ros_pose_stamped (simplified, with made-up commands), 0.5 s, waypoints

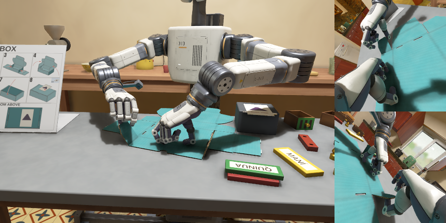R 681 55 39, 35 35 -87, 40 78 47, 30, tips 16 16 107, 16 77 107, 6 44 75, -10 40 66, -21 39 59. L 636 181 -1, 0 1 -100, -50 87 1, 29, tips 16 -16 107, 16 -78 107, 6 -43 75, -10 -40 67, -22 -39 60. Base. Camera 1151 444 287, -83 -46 -31, -49 87 1
right_pose: {position: {x: 0.6812, y: 0.0553, z: 0.0394}, orientation: {x: 0.245, y: 0.936, z: 0.218, w: 0.130}}
right_gripper: {position: 0.0295}
right_thumb: {thumb_x: 0.0161, thumb_y: 0.0160, thumb_z: 0.1069}
right_index: {index_x: 0.0160, index_y: 0.0774, index_z: 0.1075}
right_middle: {middle_x: 0.0061, middle_y: 0.0437, middle_z: 0.0745}
right_ring: {ring_x: -0.0098, ring_y: 0.0401, ring_z: 0.0662}
right_little: {little_x: -0.0210, little_y: 0.0394, little_z: 0.0594}
left_pose: {position: {x: 0.6361, y: 0.1814, z: -0.0011}, orientation: {x: -0.256, y: 0.967, z: 0.007, w: 0.002}}
left_gripper: {position: 0.0293}
left_thumb: {thumb_x: 0.0156, thumb_y: -0.0162, thumb_z: 0.1068}
left_index: {index_x: 0.0160, index_y: -0.0776, index_z: 0.1068}
left_middle: {middle_x: 0.0060, middle_y: -0.0434, middle_z: 0.0746}
left_ring: {ring_x: -0.0099, ring_y: -0.0399, ring_z: 0.0665}
left_little: {little_x: -0.0215, little_y: -0.0390, little_z: 0.0595}
base: {forward: 0.0000, left: 0.0000, turn_left: 0.000}

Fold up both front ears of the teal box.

right_pose: {position: {x: 0.6797, y: 0.0480, z: 0.0470}, orientation: {x: 0.277, y: 0.935, z: 0.181, w: 0.129}}
right_gripper: {position: 0.0287}
right_thumb: {thumb_x: 0.0165, thumb_y: 0.0157, thumb_z: 0.1067}
right_index: {index_x: 0.0158, index_y: 0.0775, index_z: 0.1075}
right_middle: {middle_x: 0.0061, middle_y: 0.0439, middle_z: 0.0738}
right_ring: {ring_x: -0.0100, ring_y: 0.0400, ring_z: 0.0666}
right_little: {little_x: -0.0215, little_y: 0.0394, little_z: 0.0593}
left_pose: {position: {x: 0.6414, y: 0.1609, z: -0.0110}, orientation: {x: -0.226, y: 0.974, z: 0.010, w: 0.001}}
left_gripper: {position: 0.0292}
left_thumb: {thumb_x: 0.0158, thumb_y: -0.0158, thumb_z: 0.1069}
left_index: {index_x: 0.0150, index_y: -0.0793, index_z: 0.1100}
left_middle: {middle_x: 0.0059, middle_y: -0.0432, middle_z: 0.0750}
left_ring: {ring_x: -0.0100, ring_y: -0.0398, ring_z: 0.0662}
left_little: {little_x: -0.0218, little_y: -0.0387, little_z: 0.0596}
